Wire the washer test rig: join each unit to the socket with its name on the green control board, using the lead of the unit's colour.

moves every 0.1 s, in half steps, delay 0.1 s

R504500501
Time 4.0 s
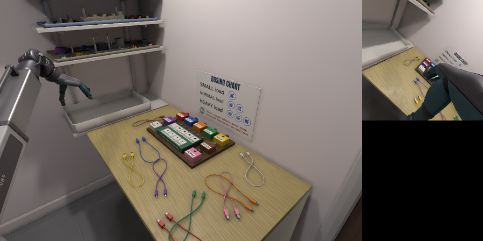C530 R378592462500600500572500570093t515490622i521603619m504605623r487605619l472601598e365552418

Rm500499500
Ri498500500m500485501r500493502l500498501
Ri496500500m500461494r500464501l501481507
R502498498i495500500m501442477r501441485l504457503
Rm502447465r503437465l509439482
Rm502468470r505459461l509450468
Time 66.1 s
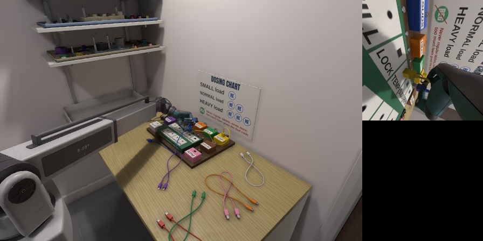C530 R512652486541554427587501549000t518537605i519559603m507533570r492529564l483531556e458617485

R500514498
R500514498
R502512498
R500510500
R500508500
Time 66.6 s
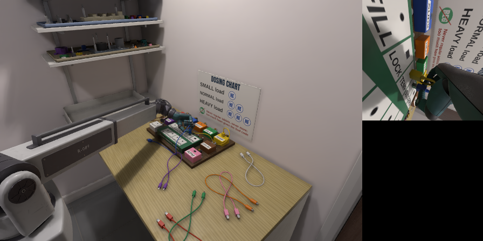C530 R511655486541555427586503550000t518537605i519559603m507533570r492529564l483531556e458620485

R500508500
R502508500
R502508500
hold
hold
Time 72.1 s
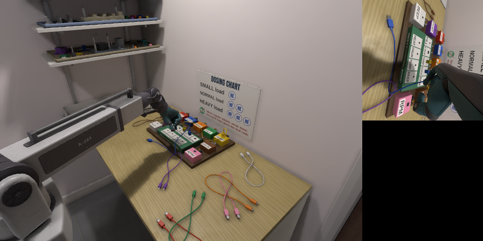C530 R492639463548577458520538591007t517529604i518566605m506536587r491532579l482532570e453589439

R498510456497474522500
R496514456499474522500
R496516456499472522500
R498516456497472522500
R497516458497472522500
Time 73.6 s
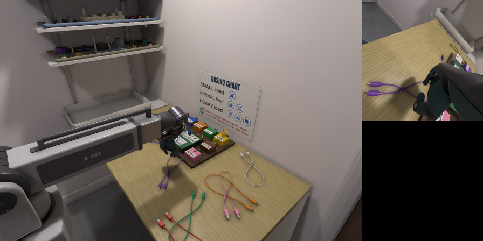C530 R486652429521596484432527569007t517529604i518566605m506536587r491532579l482532570e477595406

R498518456495472521500
R497518460495470521500
R497518460495472523500
R498516463492472525500
R498518465493472523500
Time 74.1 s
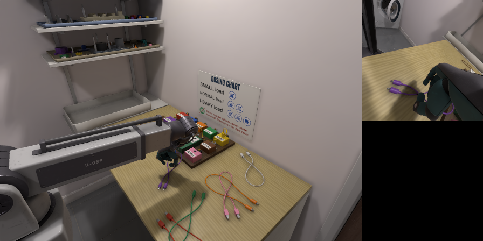C530 R484657418505599484413512548007t517529604i518566605m506536587r491532579l482532570e486601401

R497522467493474521500
R498528475494480517500
R500536484495488511500
R502536492499494506500
R501530496500498502500
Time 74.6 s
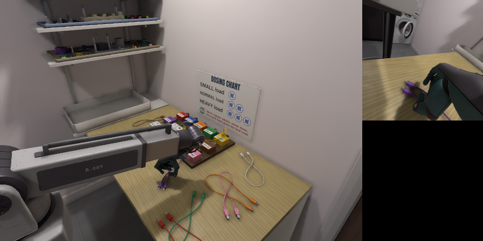C530 R482664411494598480405500531007t517529604i518566605m506536587r491532579l482532570e493611402

R502518500
R502508500
hold
hold
hold
R498502491t500503500i500497500
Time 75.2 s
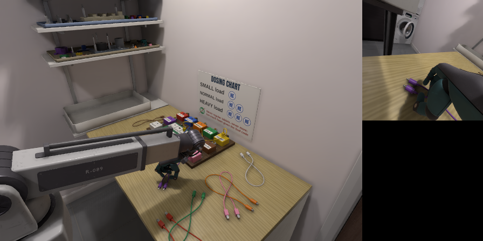C530 R482668411494598480405500530007t517529604i518566605m506536587r491532579l482532570e493615402

R496504483t500502499i500498499r500499498
R493506468t501509497i502491496m500499497r500499496l500500498
R489506458t500501500i500498500m500500501r500500499l500500501
R486506452t501504499i501495498m500500499r500500498l500500499
R488508452t501511496i502489495m500499497r500499496l501500498
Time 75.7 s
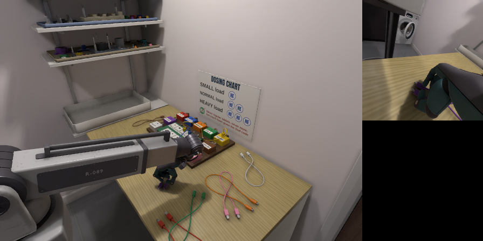C530 R480669403494598481405500530000t518535602i519561603m506536586r491531578l482532569e491615396

R491510459t500498501i500502501m500500501r500499500l500501501
R491514467t499496502r500500501
R496518481i498508504m500501503
R499522494
R502522500l500500501
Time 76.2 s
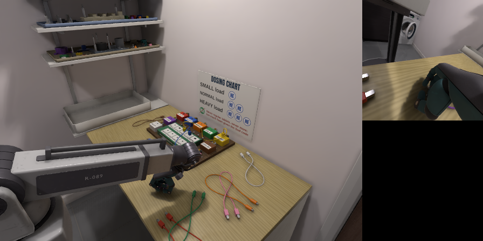C530 R477673395494598481405500530000t517534604i519562604m506536587r491531579l482533570e488618388

R501520504t500498500i499502500r500500499
R504512509t500496500i499504501
R506506512
R507502516t500497501
R506502518t500498501i500504501
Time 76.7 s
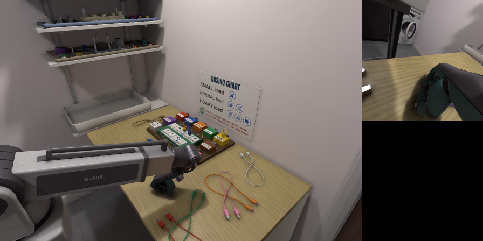C530 R478676396494598480405500530005t518530603i518564604m506536587r491532578l482532570e488621389

R508504520t500498501
R509504523i499503501
R509504523
R509504523i499502501
R507504522t499499500
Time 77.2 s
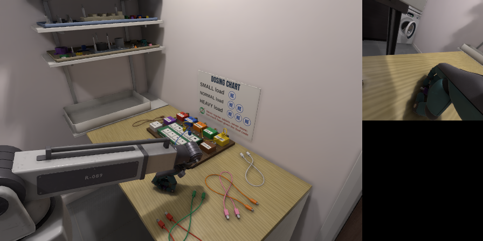C530 R479676401494598480405500530008t518528604i518567605m506536587r491532578l482532570e490621393

R507504522
R506504518t498500501i499502502
R507504514t500503499i500498499m500500499l501500500
Rt500509497i501492497m500498496r500499496l501499497
Rt501513495i502487494l502499496
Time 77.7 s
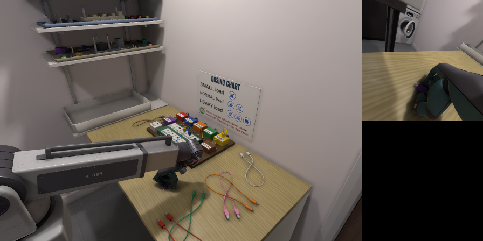C530 R481676406494598481405500530007t518530604i518566604m506536586r491532578l482532570e492621397

Rt501513495i502487494m500498496r500499496
Rt502517492i503485491m500498496r500499496l502499496
Rt502517491i503485491m500498496r500499496l501499496
R502500500t502519488i503484490m500499496r500499496
R500494500t502520486i503484490m500499496r500499496l501499496
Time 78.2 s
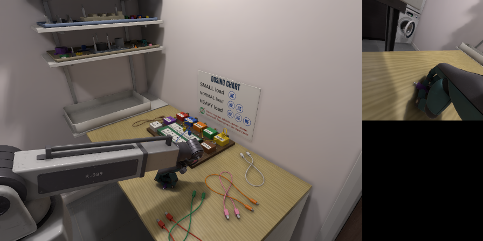C530 R481676406494598481405500530000t518537603i520558601m507533580r492530573l483531563e492621398

R500486500t502520486m500499496r500499496l501500496
R500478500t502518487i503485491m500499496r500499496
R502470500t502514490i502488494m500499496r500499496l500500497
R502464500t501509493i501492496m500499496r500500496l500500497
R502468500i501493496m500500496r500500496
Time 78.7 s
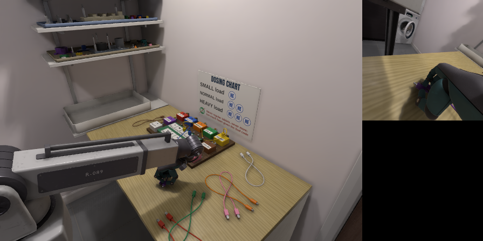C530 R481670406494598481405500530000t518538604i519559603m507532574r492528568l484530558e491617398

R502476500t501509493r500500496l500501499
R502488500
hold
hold
hold
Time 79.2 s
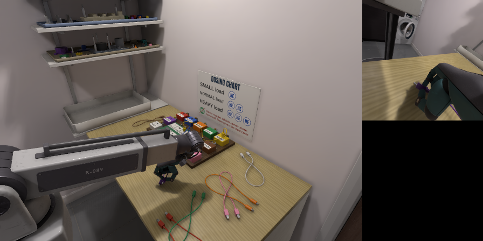C530 R481666406494598480405500530000t518537603i519559603m507532571r492528564l483531556e491613397

R498498508501502496500t501513491i502488493r500501498l501500501
R494496517502506492500t502515490i503487492
R489492530505512487500t502517489i502485491
R484490542508518481500
R481488547511522478500t503517488i502487492
R478488550511522478500t503521485i503484490
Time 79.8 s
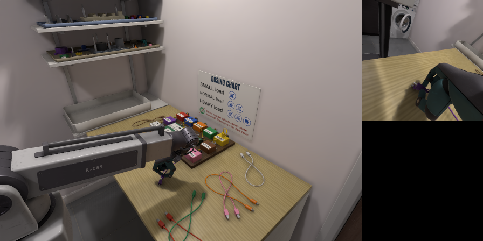C530 R479665412502599484408508538000t517537604i519558603m507532570r492529564l483531556e485609399

R478488550512522476500t504523481i505481486
R478486552512522476500t504526478i505479484
R480486553512522476500t505528474i506476480
R480488553512522476500t505530471i507475477
R481490555512522476500t505531468i507474475m500501499
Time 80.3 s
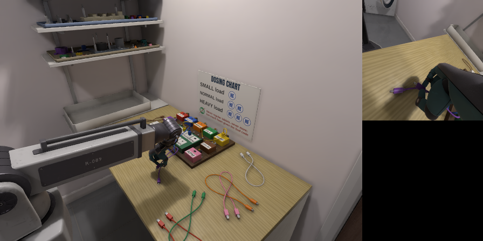C530 R474661426520597490421522557000t518538604i519558603m507532570r492529564l483531556e470603402

R484490560512522476500
R487488565512522476500
R487488567512522476500
R487490567512522476500
R485490566512522476500
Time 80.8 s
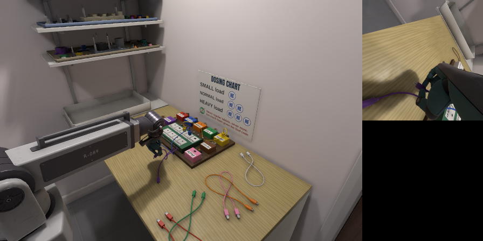C530 R470658442539592493440532573000t517539604i519559603m507533570r492529564l483531556e454600409

R484490562512522476500
R481490557512522474500
R483490549510522474500
R486490542510522476500
R501490531512522476500
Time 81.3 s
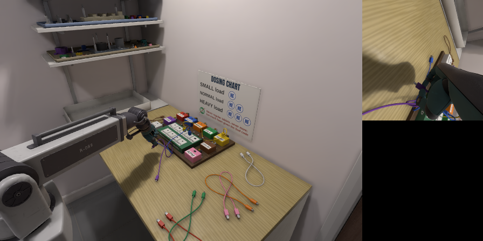C530 R466655457557581490464535586000t517539604i519559603m507533570r492529564l483531556e439600418

R517490524512520476500t505528471i506475478
R530490523510520476500t505526475i506477482
R537490525510522476500t505528471i506475479
R545490529512522476500t506530467i507473475
R546490531512522476500
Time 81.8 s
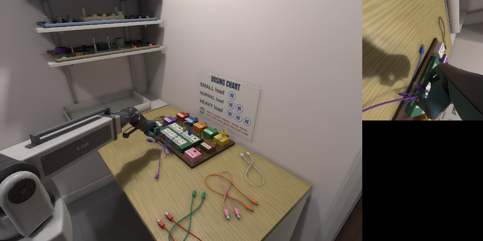C530 R471652464571569484490532594000t518538605i519559603m507533570r492529564l483531556e432602425

R546492531510522476500
R548492534510522474500i507473476
R548490534510522474500
R550490534510522476500
R550492534510522476500
